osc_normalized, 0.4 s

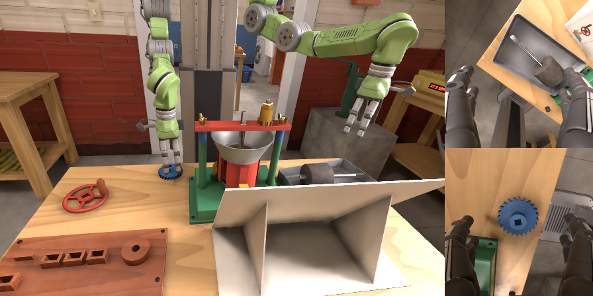R 386 -163 64, 0 0 -100, -98 -19 0, 126, tips 19 -74 147, 18 74 146, -18 74 147, -18 -74 146. L 473 431 221, 0 0 -100, 65 -76 0, 126, tips 19 74 147, 18 -74 147, -18 -73 147, -18 74 147. Base. Camera 1051 -90 490, -85 14 -50, 13 99 5

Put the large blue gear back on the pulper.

[0.009, 0.000, -0.171, 0.000, 0.000, 0.000, -0.63, -0.001, 0.093, 0.001, 0.000, -0.103, -0.002, 0.000, -0.090, -0.002, 0.000, 0.102, 0.000, 0.000, 0.000, 0.000, 0.000, 0.000, 0.000, -0.64, 0.000, -0.096, 0.004, 0.000, 0.095, 0.000, 0.000, 0.088, -0.001, 0.000, -0.095, 0.001, 0.000, 0.000, 0.000]
